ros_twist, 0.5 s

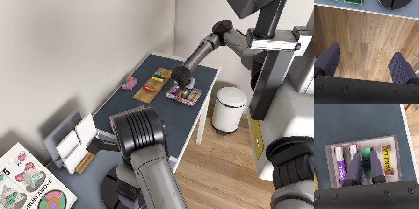R 326 -436 63, -21 -55 -81, -94 35 0, 17. L 401 299 364, 2 0 -100, -32 -95 0, 94. Base. Camera 322 538 834, 13 -72 -68, -99 -16 -1

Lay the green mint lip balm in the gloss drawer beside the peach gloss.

right_twist: {linear: {x: -0.010, y: -0.001, z: -0.007}, angular: {x: 0.00, y: 0.00, z: -0.03}}
right_gripper: {position: 0.011}
left_twist: {linear: {x: 0.000, y: 0.000, z: 0.000}, angular: {x: 0.00, y: 0.00, z: 0.00}}
left_gripper: {position: 0.094}
cmd_vel: {linear: {x: 0.000, y: 0.000}, angular: {z: 0.000}}
